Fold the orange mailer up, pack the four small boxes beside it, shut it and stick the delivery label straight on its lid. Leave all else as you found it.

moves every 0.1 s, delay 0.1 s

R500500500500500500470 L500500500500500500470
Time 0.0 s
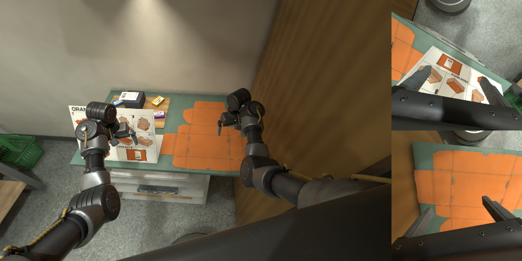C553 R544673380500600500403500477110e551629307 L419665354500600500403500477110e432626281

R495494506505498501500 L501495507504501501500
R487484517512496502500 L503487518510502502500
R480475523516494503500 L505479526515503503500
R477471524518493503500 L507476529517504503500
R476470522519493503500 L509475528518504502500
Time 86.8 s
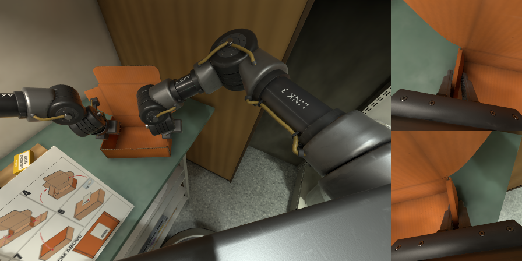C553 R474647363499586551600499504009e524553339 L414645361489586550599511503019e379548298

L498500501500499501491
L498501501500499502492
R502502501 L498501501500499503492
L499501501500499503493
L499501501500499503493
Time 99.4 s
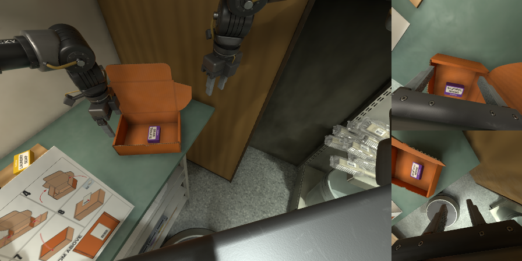C553 R516594363489599505578506563044e579507335 L419625352500600500493500600098e389534303

L432500488500491500500
L433501485500489501504
L433501481500488501500
L435500477500489500500
L437499474500489500500e468499467
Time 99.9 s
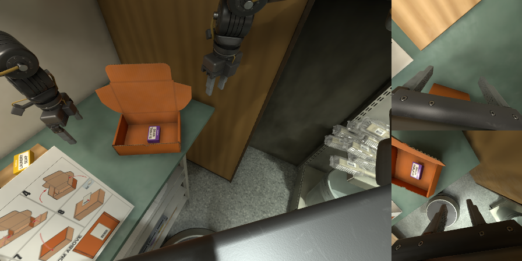C553 R516594363489599505578506563044e579507335 L386625344500600500476500597102e370535288

L437499473500488500500e472498468
L437500473500488500500
L437501473500489500500
L437502473500489501500
L440506474499490501500
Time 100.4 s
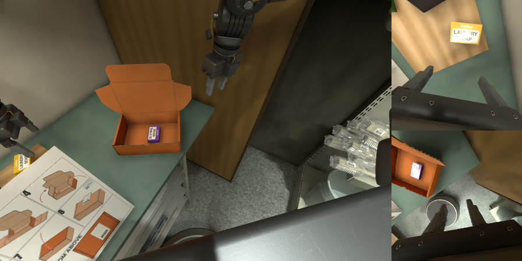C553 R516594363489599505578506563044e579507335 L354626330501600500457500590102e357536272

L453523479
L468538486
L484532493500499501500
L494514498
hold
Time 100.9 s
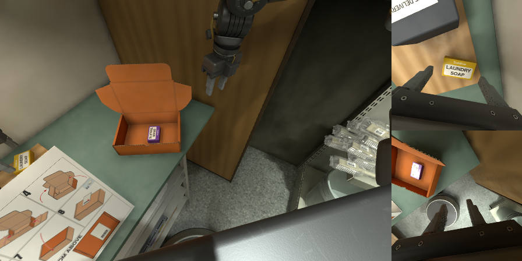C553 R516594363489599505578506563044e579507335 L339637324500600499452501588102e354544269

hold
hold
hold
hold
L501501501
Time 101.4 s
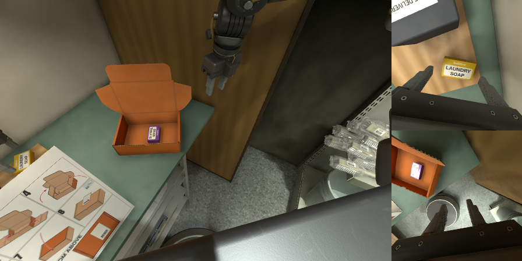C553 R516594363489599505578506563044e579507335 L339637324500600500452500588102e354544269

L501500501
hold
hold
hold
L499511502500498499500
L498522503501496499500
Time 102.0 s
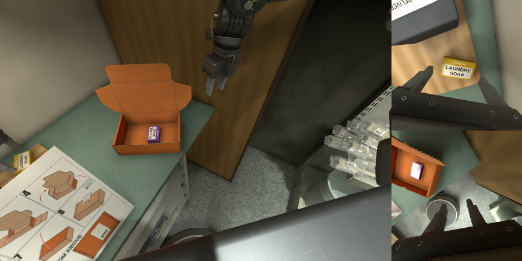C553 R516594363489599505578506563044e579507336 L339637325500600500452500588102e355545270

L498527502
L499525501
L500518500
L500511499
L500505500
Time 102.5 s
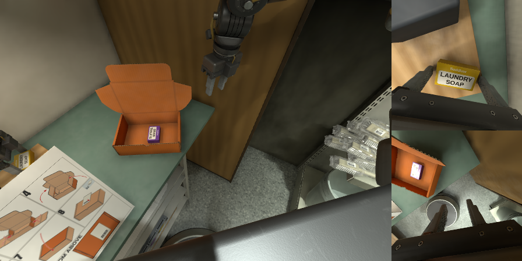C553 R516594363489599505578506563044e579507335 L339649325501600500449500586102e356552272

hold
hold
L500500500500500500472
hold
hold
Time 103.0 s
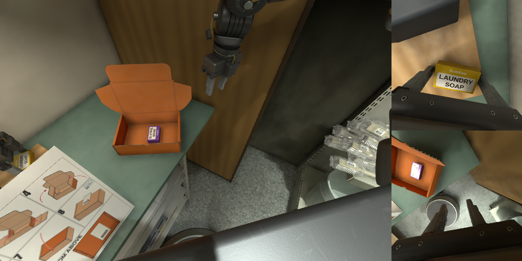C553 R516594363489599505578506563044e579507335 L338650325501600501449500586088e356552273

hold
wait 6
L501499499
hold
hold
L500499500
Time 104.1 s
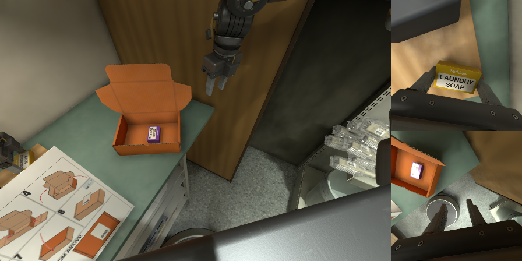C553 R516594363489599505578506563044e579507335 L339650325501600501449500586084e355552272

hold
L500499500
L500486500
L500462500
L505444502
L515439505500501500500
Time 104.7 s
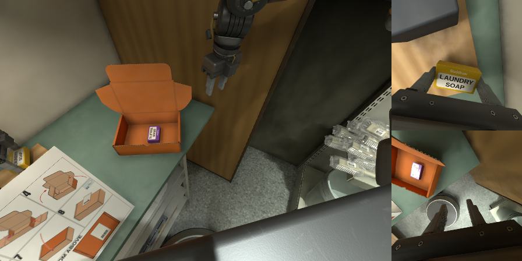C553 R516594363489599505578506563044e579507335 L339637325501600501449499586084e354545270

L531452511499504500500e506470504
L546472519499508500500e511479513
L556490523499510500500e515489521
L559498525500511500500e518495526
L560500524500512500500
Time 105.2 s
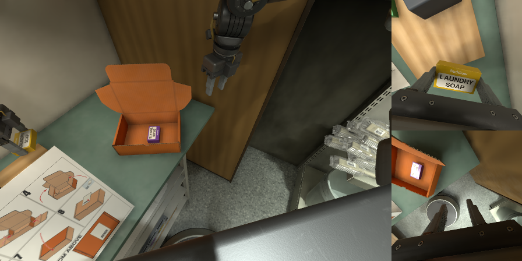C553 R516594363489599505578506563044e579507335 L361624334500600500460500592084e360536276

L560500524500512499500
L561500524500512499500
L561501524500512500500
L561501522500512500500
L561500519500512500500e533497529
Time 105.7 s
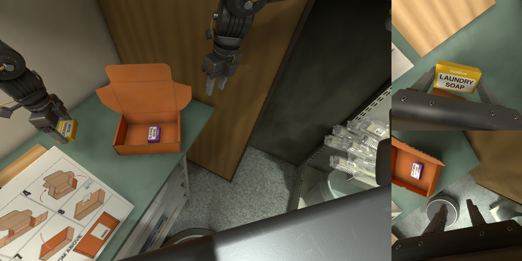C553 R516594363489599505578506563044e579507335 L391625346500600500480500598084e373536292

L562500515500511499500e534496527
L563499512500510500500
L564500510500507500500
L564500509
L564500508e540500521
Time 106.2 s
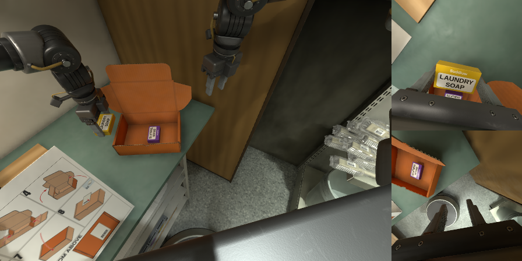C553 R516594363489599505578506563044e579507335 L423625352500600500494500600084e391536305

L564499508e546493520
L563503508e549496519
L560509509e549504517
L548524510
L528543511
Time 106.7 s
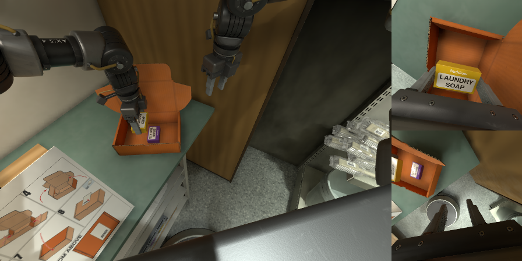C553 R516594363489599505578506563044e578507336 L453629357500600499494501600084e415537314

L510547508
L501535504501501499500
L499519501
L499508499501500500500
L500503499500499500513
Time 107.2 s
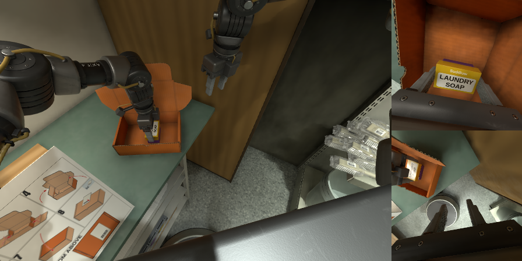C553 R516594363489599505578506563044e579507335 L456645359501600500495500600084e420549316

L500501500500500500500
hold
hold
hold
hold
L500500500
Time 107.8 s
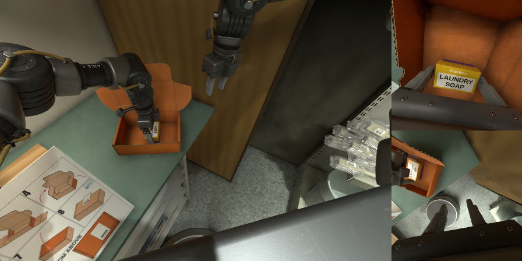C553 R516594363489599505578506563044e579507335 L456645359501600500495500600097e420549316

hold
hold
L500474496
L496450493
L479444491
L460458489500500500503
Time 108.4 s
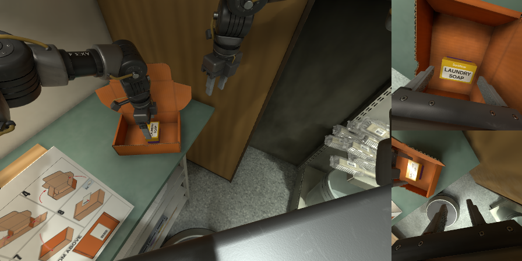C553 R516594363489599505578506563044e578507335 L453630357501600501495499600097e414539314

L444476489
L435492491
L432500491
L432501491
L433500489
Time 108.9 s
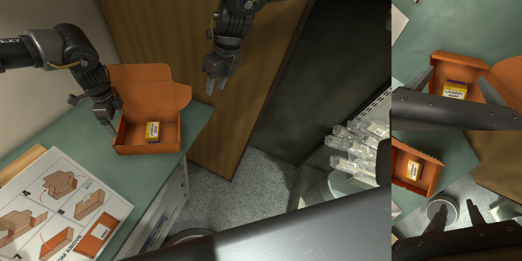C553 R516594363489599505578506563044e579507335 L422625352501600500495500600100e390534304

L434500487e461498474
L439501478500506501500e461495470
L444501466500513501500e459493464
L453500453500518500500
L463500449499519500500
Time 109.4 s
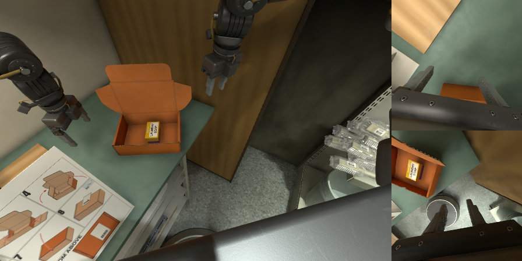C553 R516594363489599505578506563044e579507335 L393625339501600500510500599100e369532286

L480499465500513500500e479489472
L492499485e497483490
Le508480502
Le511482506
L496500492499503500503e502488497
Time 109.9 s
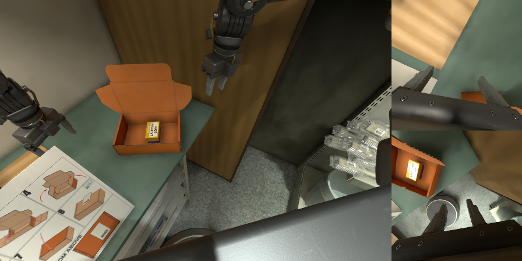C553 R516594363489599505578506563044e578507335 L387625330500600500521500598100e365526280

L483500470500511500500e482497474
L472500450500517500500e468503454
L467500440500521500500
L467500439500522500500
L467500440500521500500
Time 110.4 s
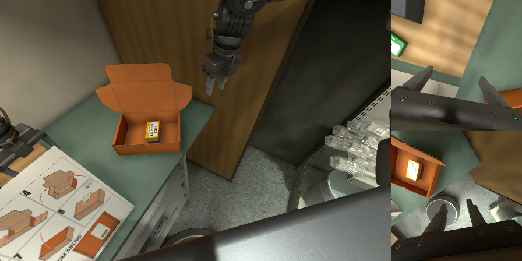C553 R516593364489599505578506563044e579507336 L375625308500600500548499588103e352526259

L468500441499521500500
R501500500 L468499441499521500500
L467500441499520500500
L467502440500518501500
L471511446499514501500
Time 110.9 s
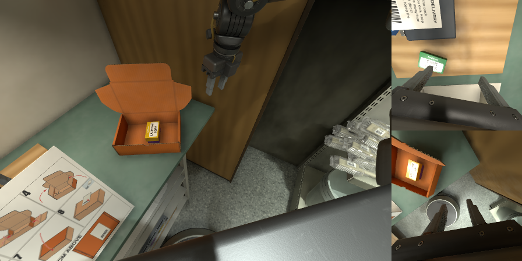C553 R517593363489599505578506563044e579507335 L359625278501600500575499566103e342539222

R500500500 L478530459499507500500
L485539474
L492526488
L497508496
L500500500500500501500
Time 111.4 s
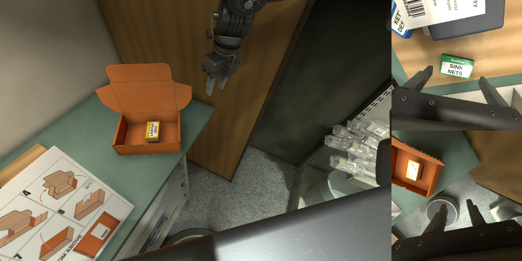C553 R517593363489599505578506563044e579507335 L352637266501600500579500561103e343552209

hold
hold
hold
hold
L499511500500499500500
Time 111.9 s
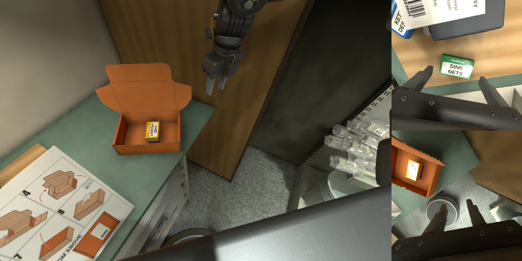C553 R516593363489599505578506563044e579507335 L352637266500600500579500561103e342551209

L498522499500497500500
L498527499
L499524500
Re500499500 L500518501e500504504
L501511500
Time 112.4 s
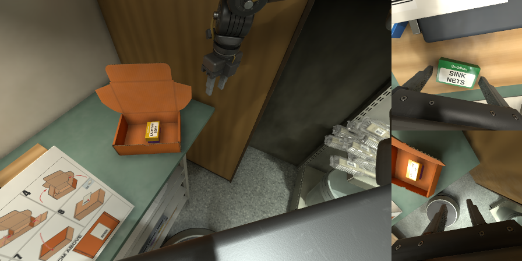C553 R516594363489599505578506563044e579507335 L351648266500600499578500563103e342551213

L501506499
hold
hold
L500499500501500500471
hold
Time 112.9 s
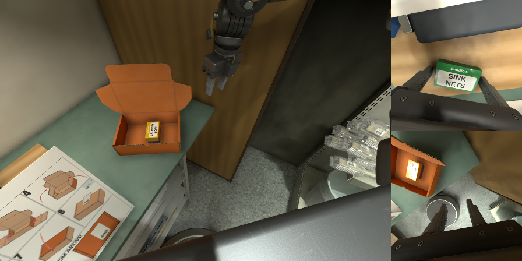C553 R516594363489599505578506563044e579507335 L351649266500600500578500563103e342552213

hold
hold
hold
hold
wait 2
L500475500
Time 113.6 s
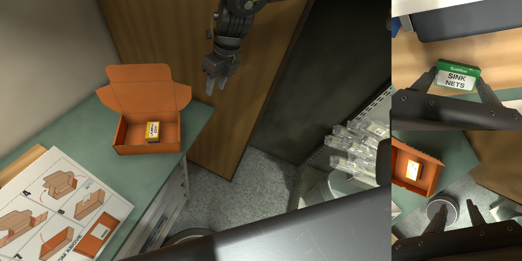C553 R516594363489599505578506563044e579507335 L351649266501600500578499563085e342552212

L500452501
L502453502
L504472504
L504484507
L503486508499500500500e499491509
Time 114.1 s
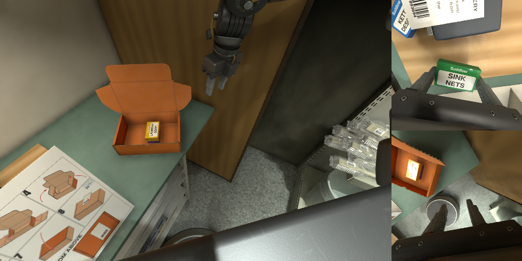C553 R516594364489599505578506563044e578507336 L352633267500600501578499563085e342551210

Re500499500 L503486507e499486509
L504486506e500485507
L504484507
L507484512500497500500
L516490529500490500500e501473536
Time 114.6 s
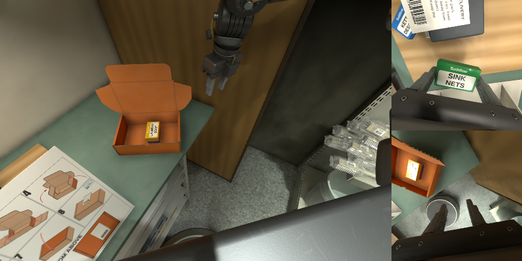C553 R516594363489599505578506563044e579507336 L354626271500600500578500563085e342545215

L526493548500483500500e503466557
L532497557500480500500e507473568
L534499560500479500500e511482569
L534501559501479499500
L533501559501479499500
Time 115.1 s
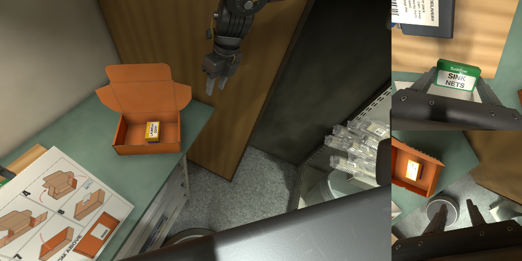C553 R516594363489599505578506563044e578507335 L367624295499600499555501583085e346532247

L532501558501479499500
L533500559501479500500
L533500558501479500500
L533500558501479500500e535500555
L533501557500479500500e539501553
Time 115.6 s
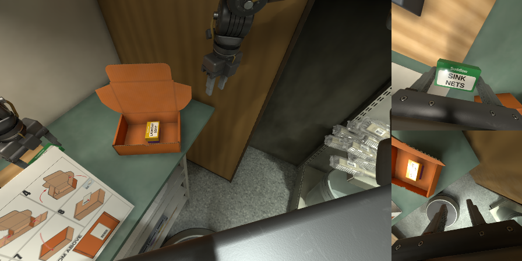C553 R516594363489599505578506563044e579507335 L384625324500600500521500598085e361530277

L534501555500481500500e541503549
L540500551501485500500e543505545
L548500543501490500500e544506541
L555500530501495500500e542503534
L562499520501498500500e540503529
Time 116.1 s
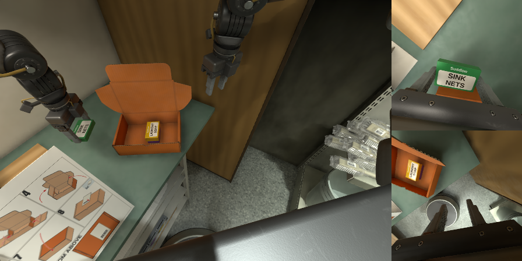C553 R516594363489599505578506563044e579507335 L404625349500600499495501600085e383532298

L564500513e541503526
L563505511
L555519511
L543536511
L524552510
